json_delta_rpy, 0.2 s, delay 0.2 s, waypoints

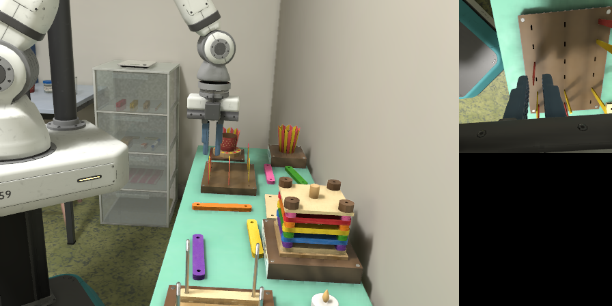R 221 376 757, 0 0 -100, 63 78 0, 15. Camera 932 -148 1040, -74 60 -31, 61 79 5

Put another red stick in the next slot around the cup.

{"arm": {"position": {"x": -0.1, "y": 0.3, "z": 0.1}, "rotation": {"roll": 0.0, "pitch": 0.0, "yaw": -0.1}, "grip": 0.00}}
